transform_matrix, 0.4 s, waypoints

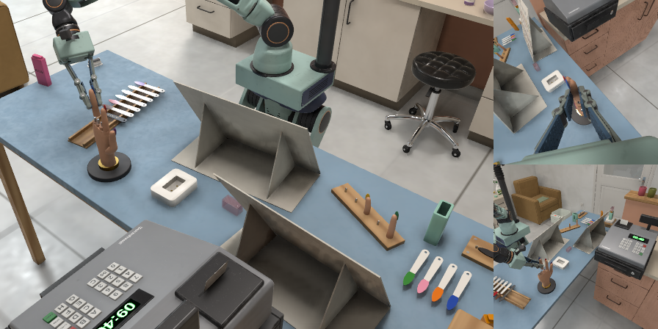R 625 -180 240, 25 66 -71, 93 -36 0, 16. Base. Camera 1279 861 998, -61 -46 -65, -62 78 2
matrix: 0.257 0.933 0.253 0.625 0.662 -0.360 0.657 -0.180 0.704 -0.001 -0.710 0.240; gripper: 0.016
base: 0.000 0.000 0.000

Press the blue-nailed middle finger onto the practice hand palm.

matrix: 0.256 0.931 0.261 0.626 0.663 -0.366 0.653 -0.175 0.704 0.006 -0.710 0.238; gripper: 0.008
